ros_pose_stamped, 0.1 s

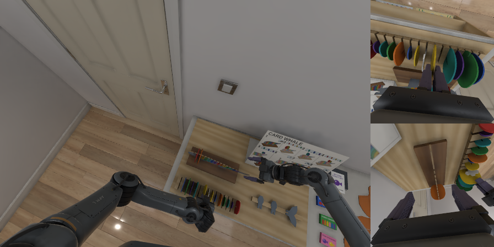R 348 -323 223, 15 60 -79, -97 24 0, 94. L 168 -104 125, 34 -8 -94, 24 97 1, 11. Base. Camera 218 8 1040, 39 5 -92, 13 -99 0
right_pose: {position: {x: 0.3482, y: -0.3226, z: 0.2231}, orientation: {x: -0.584, y: 0.744, z: 0.200, w: 0.258}}
right_gripper: {position: 0.0940}
left_pose: {position: {x: 0.1685, y: -0.1038, z: 0.1252}, orientation: {x: 0.118, y: 0.977, z: -0.018, w: 0.175}}
left_gripper: {position: 0.0108}
base: {forward: 0.0000, left: 0.0000, turn_left: 0.000}

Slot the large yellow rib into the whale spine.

right_pose: {position: {x: 0.3484, y: -0.3226, z: 0.2232}, orientation: {x: -0.584, y: 0.744, z: 0.200, w: 0.258}}
left_gripper: {position: 0.0000}
base: {forward: 0.0000, left: 0.0001, turn_left: 0.000}
